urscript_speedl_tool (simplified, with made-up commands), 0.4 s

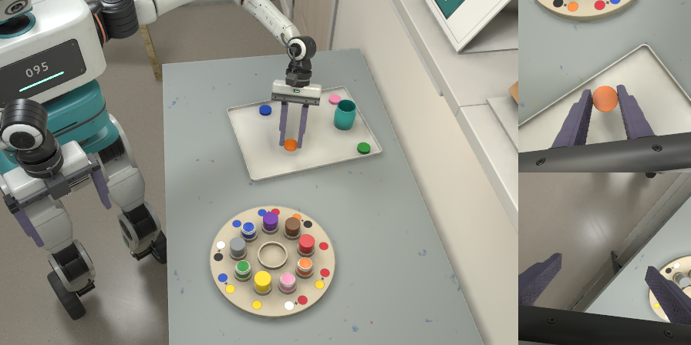R -352 809 539, 0 100 0, 79 0 62, 128. L 95 1043 958, -8 88 -46, -99 0 17, 38. Camera 1123, 0 78 63, 100 -1 0

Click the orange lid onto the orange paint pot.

right: speedl(in_tool([0.000, 0.000, 0.000, 0.00, 0.00, 0.00]), a=5)
right: rq_move(0)
left: speedl(in_tool([0.217, -0.051, 0.087, 0.22, 0.00, -0.42]), a=5)
left: rq_move(191)
